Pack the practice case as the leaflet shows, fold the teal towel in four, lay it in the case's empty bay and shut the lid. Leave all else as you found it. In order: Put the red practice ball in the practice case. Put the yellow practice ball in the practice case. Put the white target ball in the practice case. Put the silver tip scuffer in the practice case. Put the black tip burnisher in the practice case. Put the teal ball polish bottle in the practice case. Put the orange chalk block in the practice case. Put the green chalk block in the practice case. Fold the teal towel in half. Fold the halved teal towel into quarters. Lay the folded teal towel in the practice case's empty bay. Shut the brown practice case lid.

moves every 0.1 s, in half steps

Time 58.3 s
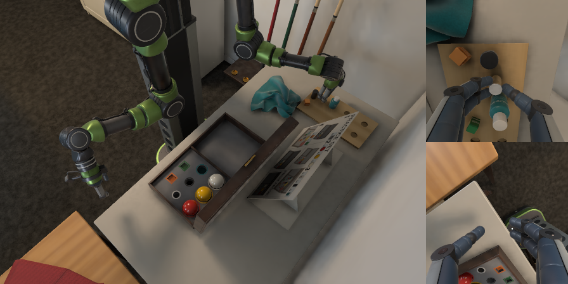C560 R390748346500600500464500593042t500470645i512529646m488529646e447717416 L618768460500600500576500565014t500516645i512485646m488484646e528716489

R428498466500492500500 Lm500506498
R429498468500492500500
R429498468500492500500 Li500506498
R429498468500490500500
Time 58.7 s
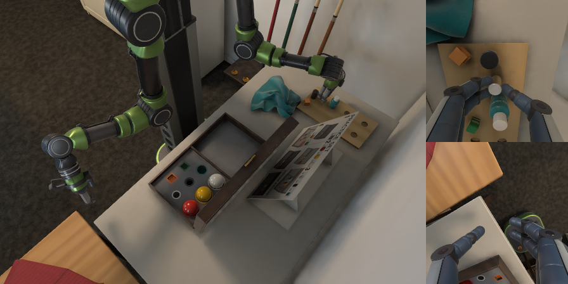C560 R379748340500600500460500592042t500470645i512529646m488529646e437716407 L618768460500600500576500565013t500515645i512485646m488484646e528716489

R429498468500490500500
R431498467500490500500 L501478502
R436498470500492500500 L501442502
R448498477498494501500 L493404496500502500500
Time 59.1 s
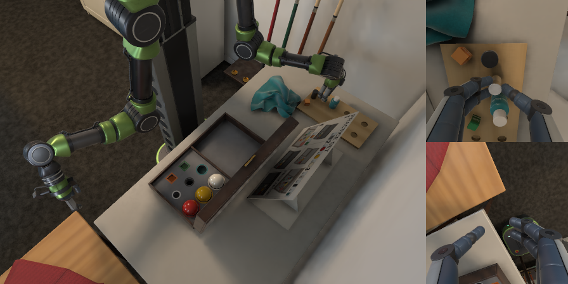C560 R368748335500600501455500589042t500470645i512529646m488529646e426714400 L618765460500600500576500565013t500515645i512485646m488484646e528716489

R467498486 L478376487500504500500
L450384468500514500500
L414418445501524502500
L386456425501534502500
